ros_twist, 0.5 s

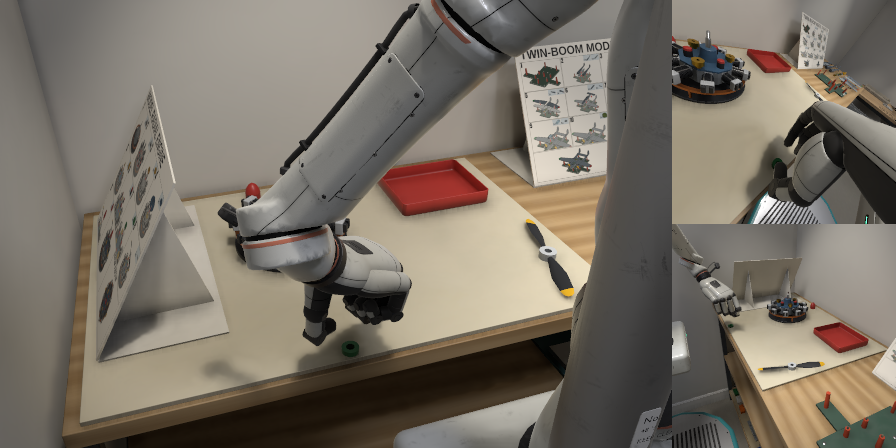R 390 176 60, 15 4 -99, 47 -88 4, 19, tips 24 38 154, 24 95 157, 9 62 105, -14 57 94, -30 55 84. Base. Camera -248 370 628, 82 -24 -52, -29 -96 -2

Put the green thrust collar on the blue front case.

twist: {linear: {x: -0.042, y: -0.006, z: -0.016}, angular: {x: 0.01, y: -0.02, z: -0.23}}
gripper: {position: 0.020}
thumb: {thumb_x: 0.000, thumb_y: 0.000, thumb_z: 0.000}
index: {index_x: 0.000, index_y: 0.000, index_z: 0.000}
middle: {middle_x: 0.000, middle_y: 0.000, middle_z: 0.000}
ring: {ring_x: 0.000, ring_y: 0.000, ring_z: 0.000}
little: {little_x: 0.000, little_y: 0.000, little_z: 0.000}
cmd_vel: {linear: {x: 0.000, y: 0.000}, angular: {z: 0.000}}
